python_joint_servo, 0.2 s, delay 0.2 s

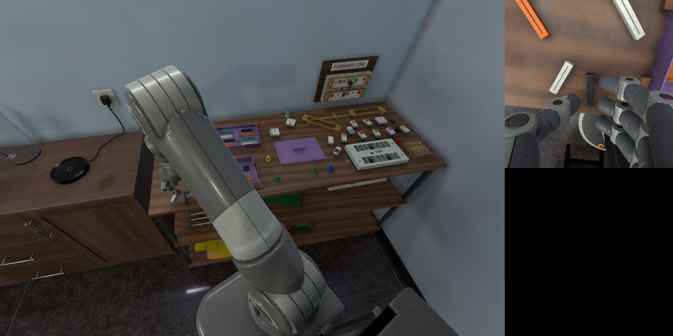R joints -12 42 -8 101 -3 44 96, 613 58 60, 0 0 -100, -31 -95 0, 21, tips 0 -23 176, 30 21 178, 0 21 178, -30 21 178. Torso joints 817. Base. Camera 4 114 842, 54 -36 -76, -55 -83 0
arm.servo_j([-0.216, 0.732, -0.143, 1.764, -0.046, 0.763, 1.678])
arm.gripper.move(0.021)
arm.move_thumb(0.000, -0.023, 0.176)
arm.move_index(0.030, 0.021, 0.178)
arm.move_middle(0.000, 0.021, 0.178)
arm.move_ring(-0.030, 0.021, 0.178)
torso.move(0.817)
base.move(0.000, 0.000, 0.000)

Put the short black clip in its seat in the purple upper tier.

arm.servo_j([-0.202, 0.776, -0.133, 1.758, -0.029, 0.717, 1.665])
